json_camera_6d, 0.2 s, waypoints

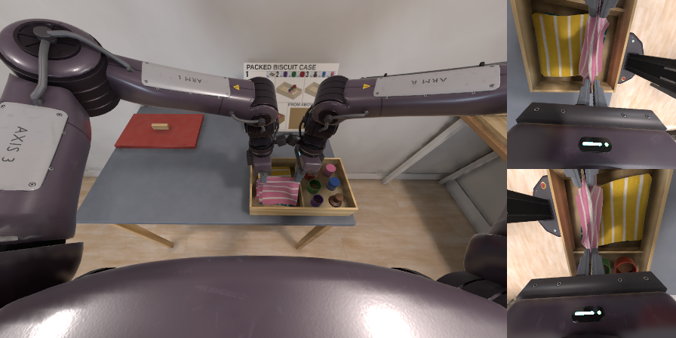R 150 29 571, -8 68 73, 0 -73 68, 3. L 34 29 570, 8 68 73, 0 73 -68, 6. Base. Head 0 56. Camera 624, 0 -55 -83
{"right": {"position": [0.150, 0.029, 0.571], "rotation": [-0.997, -0.055, -0.060, -0.001, -0.733, 0.681], "gripper": 0.003}, "left": {"position": [0.034, 0.029, 0.570], "rotation": [0.997, -0.058, -0.060, 0.001, 0.731, -0.682], "gripper": 0.006}, "base": [0.000, 0.000, 0.000], "head": [0.001, 0.978]}

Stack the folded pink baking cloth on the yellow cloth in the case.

{"right": {"position": [0.150, 0.023, 0.587], "rotation": [-0.997, -0.054, -0.062, -0.001, -0.742, 0.671], "gripper": 0.004}, "left": {"position": [0.034, 0.022, 0.586], "rotation": [0.997, -0.055, -0.061, 0.000, 0.741, -0.671], "gripper": 0.005}, "base": [0.000, 0.000, 0.000], "head": [0.000, 0.978]}
